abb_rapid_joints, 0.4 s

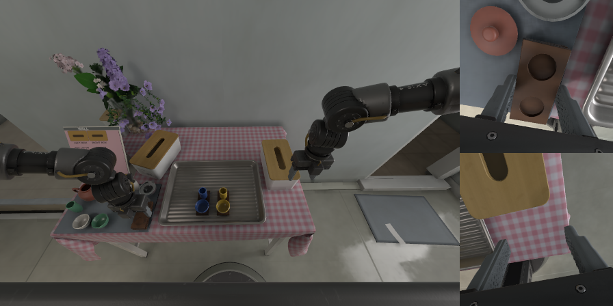R joints 107 35 -122 120 -64 1 -11, 451 -257 162, 0 0 -100, 4 -100 0, 68. L joints 84 52 -120 123 -62 -22 -24, 364 339 35, 0 0 -100, -1 -100 0, 49. Torso joints 735. Base. Head 0 50. Camera 127 0 677, 64 0 -77, 0 -100 0
T_ROB_R: MoveAbsJ [106.7,35.5,-122.2,120.0,-64.0,1.3,-11.2], vmax, fine, tool0;
T_ROB_R: g_MoveTo 68.3;
T_ROB_L: MoveAbsJ [84.0,52.3,-120.1,123.4,-61.5,-21.6,-23.8], vmax, fine, tool0;
T_ROB_L: g_MoveTo 49.2;
Set_torso [734.8];
Set_base [0.0,0.0,0.0];
Set_head [0.0,49.9];

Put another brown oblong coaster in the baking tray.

T_ROB_R: MoveAbsJ [106.7,35.5,-122.2,120.0,-64.0,1.3,-11.4], vmax, fine, tool0;
T_ROB_L: MoveAbsJ [88.9,51.4,-118.6,128.3,-66.5,-18.3,-17.2], vmax, fine, tool0;
T_ROB_L: g_MoveTo 39.3;
Set_head [0.1,49.9];
